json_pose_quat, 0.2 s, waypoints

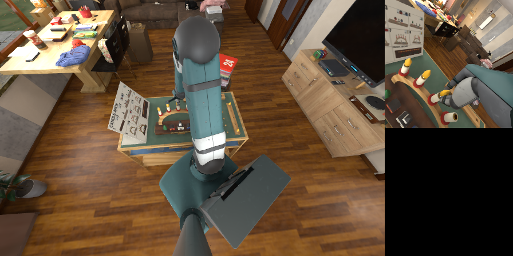R 497 -156 1048, 0 0 -100, 93 -37 0, 4, tips 14 32 125, 17 58 126, 7 44 70. Base. Camera -9 130 1709, 38 -31 -87, -63 -77 0
{"arm": {"position": [0.497, -0.156, 1.048], "rotation": [0.001, 0.827, 0.563, 0.001], "gripper": 0.004, "thumb": [0.014, 0.032, 0.125], "index": [0.017, 0.058, 0.126], "middle": [0.007, 0.044, 0.070]}, "base": [0.000, 0.000, 0.000]}

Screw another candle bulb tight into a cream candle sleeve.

{"arm": {"position": [0.498, -0.156, 1.048], "gripper": 0.008, "thumb": [0.016, 0.029, 0.124], "index": [0.015, 0.063, 0.125], "middle": [0.007, 0.044, 0.069]}}
